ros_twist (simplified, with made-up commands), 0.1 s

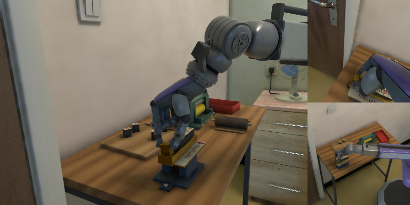R 746 58 95, 22 31 -92, 60 -79 -12, 1, tips 16 32 122, 16 64 122, 7 32 70, -8 29 64, -16 31 56. Base. Camera 915 475 285, -32 -92 -24, -94 34 -4

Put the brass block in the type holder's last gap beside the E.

twist: {linear: {x: -0.001, y: 0.005, z: -0.018}, angular: {x: -0.30, y: -0.27, z: 0.02}}
gripper: {position: 0.000}
thumb: {thumb_x: 0.000, thumb_y: 0.000, thumb_z: 0.000}
index: {index_x: 0.000, index_y: 0.000, index_z: 0.000}
middle: {middle_x: 0.000, middle_y: 0.000, middle_z: 0.000}
ring: {ring_x: 0.000, ring_y: 0.000, ring_z: 0.000}
little: {little_x: 0.000, little_y: 0.000, little_z: 0.000}
cmd_vel: {linear: {x: 0.000, y: 0.000}, angular: {z: 0.00}}
